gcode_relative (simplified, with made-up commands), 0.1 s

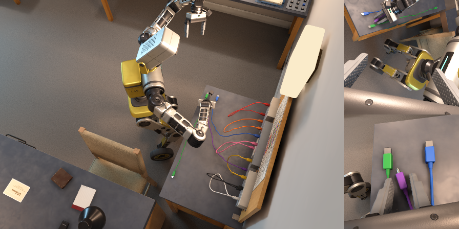R 384 -94 19, 23 55 -80, 92 -38 0, 28. L 337 130 464, -20 -53 -82, -84 -34 43, 110. Base. Camera 133 -1011 1823, 0 43 -90, 98 -15 -8

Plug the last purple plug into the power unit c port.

T1 G91 G1 X-0.1 Y0.6 Z-0.3 A-0.1 B0.1 C-0.3 S0.0
